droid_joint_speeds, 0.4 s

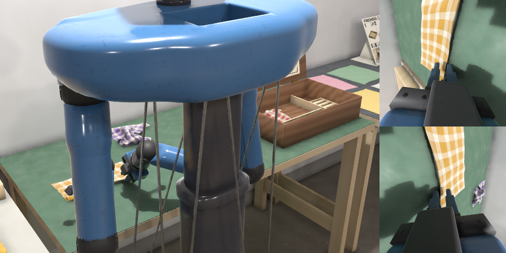R joints -45 -17 120 -32 -72 -43, 408 -41 831, 69 -1 -72, 72 -1 69, 18. L joints -29 -24 125 -22 -63 -59, 413 116 829, 69 -1 -72, -72 1 -69, 18. Torso joints 648. Base. Camera -866 615 1678, 73 -54 -42, -59 -80 -1

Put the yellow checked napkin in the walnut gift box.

[0.11, 0.16, 0.18, 0.28, -0.47, 0.02, 0.72, -0.01, -0.05, 0.12, 0.01, -0.10, -0.03, 0.78, 0.000, 0.000, 0.000, 0.000]
